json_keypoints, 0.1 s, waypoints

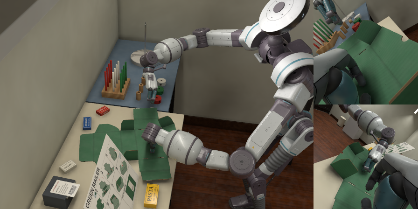R 691 -202 904, 8 24 -97, 9 96 25, 9, tips 24 37 133, 26 79 135, 8 54 92. L 730 63 801, 4 -8 -100, 10 99 -8, 9, tips 25 -37 132, 26 -78 135, 9 -54 93. Base. Camera 1009 1578 2243, -16 -79 -60, -99 17 3
{"right": {"points": [681.7, -231.3, 1019.6, 690.1, -216.0, 900.0, 692.6, -188.3, 907.2], "thumb": [24.4, 37.4, 133.0], "index": [26.2, 78.9, 135.2], "middle": [8.5, 54.3, 92.3]}, "left": {"points": [724.9, 72.8, 920.8, 731.6, 77.6, 800.2, 728.6, 48.8, 802.4], "thumb": [25.3, -36.5, 131.5], "index": [26.3, -77.9, 134.6], "middle": [8.6, -54.1, 92.7]}, "base": [0.0, 0.0, 0.000]}

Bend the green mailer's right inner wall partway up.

{"right": {"points": [683.2, -277.5, 985.9, 691.6, -255.8, 867.3, 694.2, -228.2, 876.1], "thumb": [24.5, 37.5, 133.0], "index": [25.7, 78.3, 135.2], "middle": [8.5, 54.3, 92.5]}, "left": {"points": [723.3, 76.8, 909.2, 729.9, 82.9, 788.2, 726.5, 47.1, 791.6], "thumb": [26.2, -32.5, 133.4], "index": [26.2, -79.5, 136.7], "middle": [8.6, -54.1, 92.8]}, "base": [0.0, -0.3, 0.000]}
